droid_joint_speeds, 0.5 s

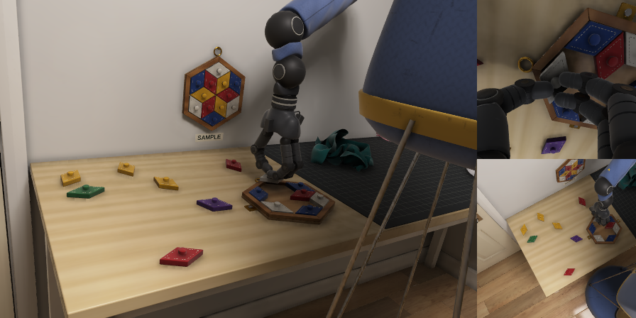R joints 87 37 -123 127 -62 -22 0, 504 -167 843, 1 0 -100, -100 8 -1, 3, tips 0 -15 158, 15 12 161, -15 8 159. Torso joints 831. Base. Camera -49 601 1216, 62 -71 -34, -72 -69 12

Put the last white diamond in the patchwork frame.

[-0.05, -0.04, -0.01, -0.07, 0.00, 0.02, -0.04, 1.00, 0.000, 0.000, 0.000, 0.000, 0.000, 0.000, 0.000, 0.000, 0.000, 0.000, 0.000, 0.000, 0.000]
